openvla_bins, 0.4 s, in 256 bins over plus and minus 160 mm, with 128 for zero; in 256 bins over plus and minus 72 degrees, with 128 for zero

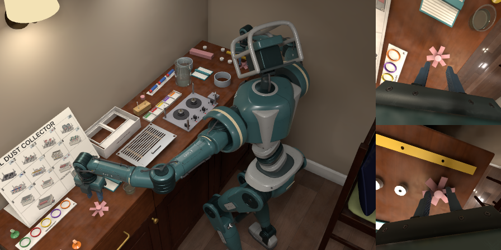R 329 -367 2285, 3 72 70, 100 3 -8, 35. L -369 285 1547, 3 71 70, 94 21 -26, 39. Base. Camera 1359, -4 -72 -70

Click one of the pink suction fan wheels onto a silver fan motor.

128 128 128 128 128 128 1 128 128 128 128 128 128 90 128 128 128
